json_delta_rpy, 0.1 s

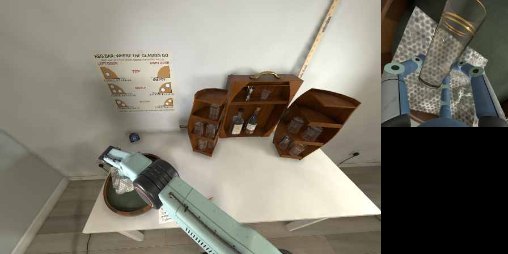R 450 525 40, 16 -11 -98, -92 -37 -11, 46, tips 0 -48 147, 18 14 149, -18 14 149. Base. Head -3 43. Camera 53 206 784, 73 -4 -68, -5 -100 0

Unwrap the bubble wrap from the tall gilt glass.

{"arm": {"position": {"x": 0.2, "y": -0.9, "z": 5.3}, "grip": 0.22}}
